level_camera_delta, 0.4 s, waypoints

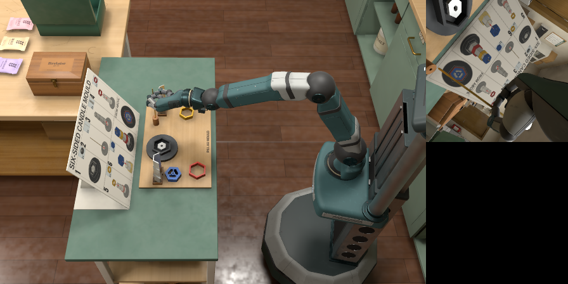R -200 1219 1053, -66 19 72, -74 0 -68, 0, tips 18 37 106, 20 51 108, 6 44 66. Base. Camera 1418, 1 82 57, 100 -2 0

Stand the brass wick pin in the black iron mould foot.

R524504424500488500500t500504498i500497498m500500499
